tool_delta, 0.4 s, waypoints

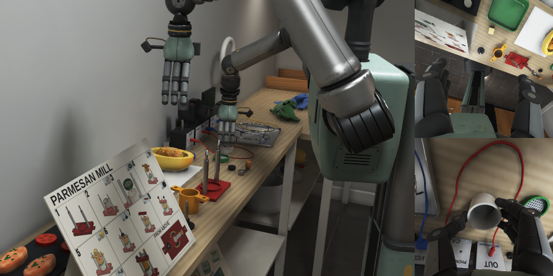R 104 652 2035, -2 100 -2, -6 -2 -100, 54, tips 0 -36 145, 23 28 146, 0 36 147, -23 28 146. L -61 321 1389, 0 100 0, 7 0 100, 126, tips 0 76 145, 23 -74 147, 0 -74 147, -23 -74 147. Base. Camera 697, 1 30 95, 100 -5 0

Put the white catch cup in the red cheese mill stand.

R500500494500500500485t500518496i500493498m500485497r500493498 L500500500 B500500500
